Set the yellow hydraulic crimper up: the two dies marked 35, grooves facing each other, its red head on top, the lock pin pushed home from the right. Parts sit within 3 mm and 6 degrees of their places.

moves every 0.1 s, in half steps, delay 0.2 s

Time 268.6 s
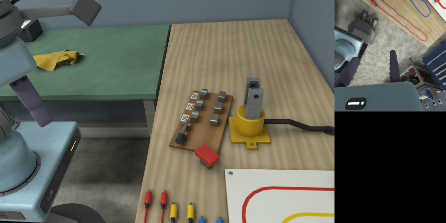C540 R461549309514599498562490422072e392504362

hold
B505500500
B515500500
B524500500
B523500500
B513500500
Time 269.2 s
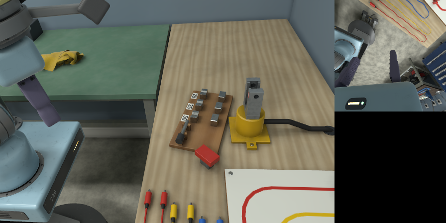C540 R465549309514599498562490422072e395504362

hold
hold
hold
hold
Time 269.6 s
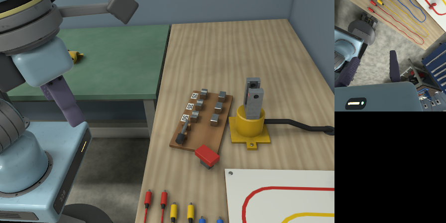C540 R470549308514599498562490422072e401504362

hold
R509506518501498498460
R520514538503496495460
R530522559507494493460
R537528574508494491465
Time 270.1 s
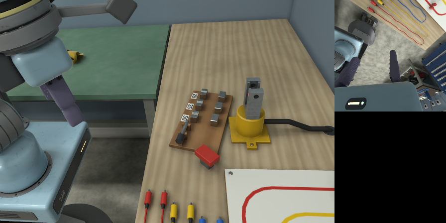C540 R470549309514599498562490422072e401504362

R543532586510492490500
R544532588511492488500
R545534589509492487500
R545532589508490488500
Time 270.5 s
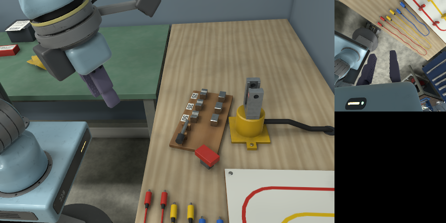C540 R479555325521598505565490425029e399503365

R545532589508490488500
R546534588511492488500
R544532588509492487500
R544532588509492487500
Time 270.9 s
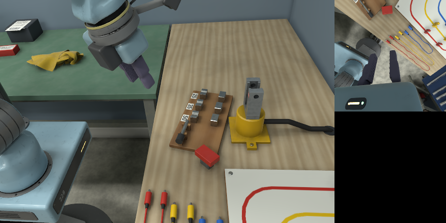C540 R489562344529595513569489429029e399503367

R544532588509492487500
R546532588509492487500
R546532588507492486500
R544532588507492486500
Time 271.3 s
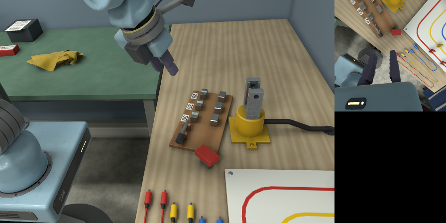C540 R499570364537591521572487432029e403504369

R541528582508492488500
R536524568507494490500
R528518548504496491500
R516512530502496494500
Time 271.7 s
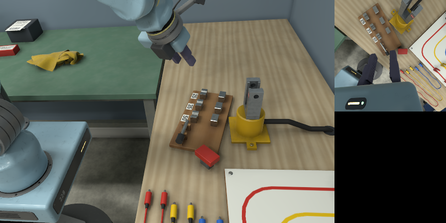C540 R508576382543585529575484435029e409505370

R505506513
hold
R500498500
hold
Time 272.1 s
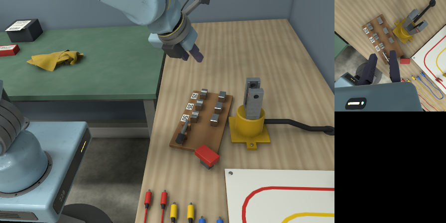C540 R512579390546583531575482437029e413506371

hold
hold
R502514508495498504500
R503530517489494509500
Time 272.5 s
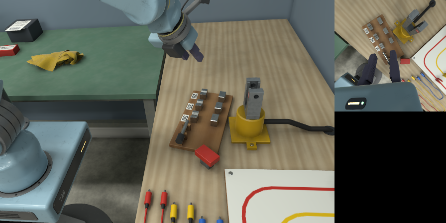C540 R512579390546583531576482437029e413506371

R506546526484490516500
R507558532479488520500
R508564537478486521500
R509566540477486523500
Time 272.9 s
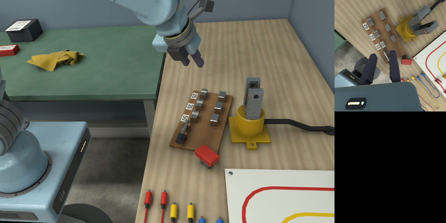C540 R513586394537589526580483443029e419508372

R508568537476486525500
R507568539479484524500
R508572537480484525500
R508576535481486524500
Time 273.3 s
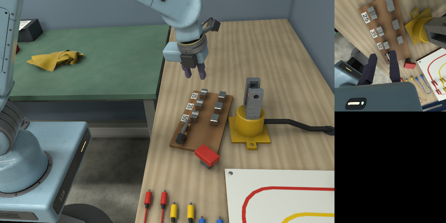C540 R515601403518597513589489455029e433514380

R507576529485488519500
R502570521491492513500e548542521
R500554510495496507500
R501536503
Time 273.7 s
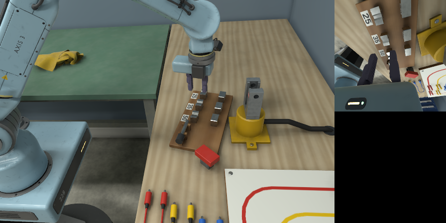C540 R517616409503600502593498464029e447525389

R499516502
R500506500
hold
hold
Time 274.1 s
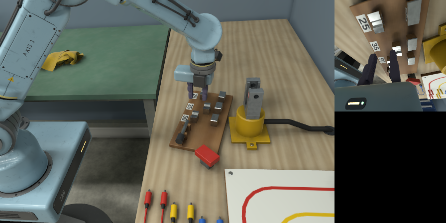C540 R517624411500600500594500466029e452529390

R506500487
R513498475
R518498466
R518498466
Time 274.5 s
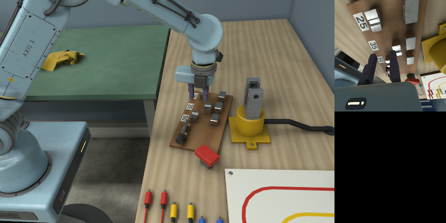C540 R518624409500600500594500466029e452529390

R515500471
R511500481
hold
hold
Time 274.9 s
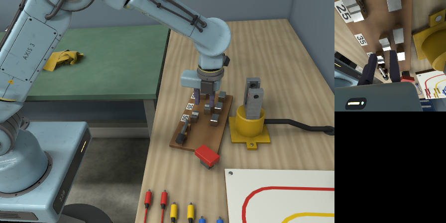C540 R521624402500600500594500466029e454530386

R500498500
hold
R500502500
R499518502
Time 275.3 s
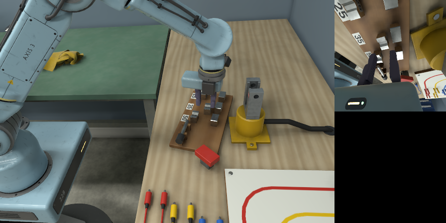C540 R522624401500600500594500466029e454530386

R499532502
R499532502
R497526501
R497514501
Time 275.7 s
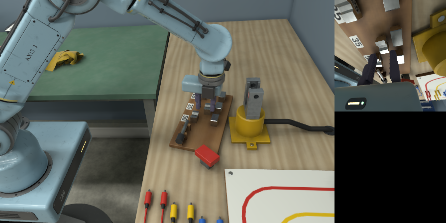C540 R522627402500600500594500466029e455531386

hold
R500500500
R500500500500498500470
hold
hold
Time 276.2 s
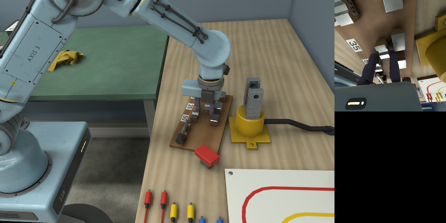C540 R521631402500600500594500466029e456533387

hold
hold
hold
hold
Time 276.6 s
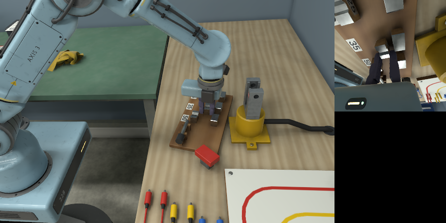C540 R521631402500600500594500467018e456533387

hold
R498498499
R497496501
R493496503
R489498505
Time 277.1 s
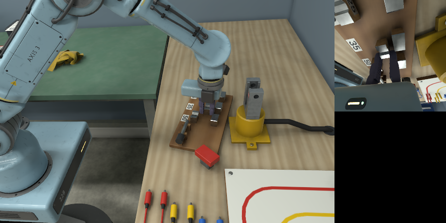C540 R521631402500600500594500467017e456532387

R491500503
R492502502
hold
R499502502500500500510
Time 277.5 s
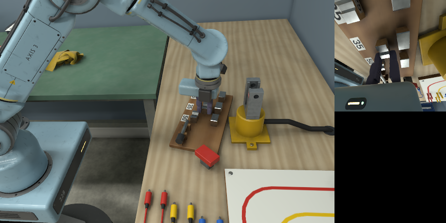C540 R519630402500600500594500467017e455531387

R500502500500500500509
hold
R500500500
hold
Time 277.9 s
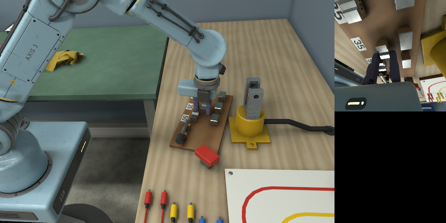C540 R519631403500600500594500467026e455531387

R503500502
R506500502
R507500507
R506500512
R505500513
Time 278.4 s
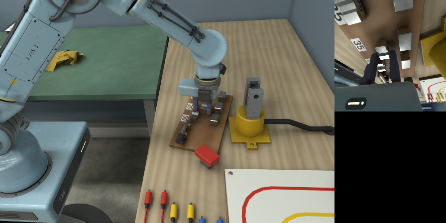C540 R519631403500600500594500467026e455532387

R504500512
R500500510
hold
hold
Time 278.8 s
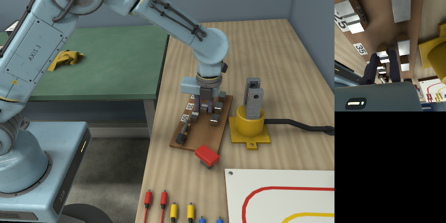C540 R520631405500600500594500467026e456533389

R500500500500502500474
hold
hold
hold
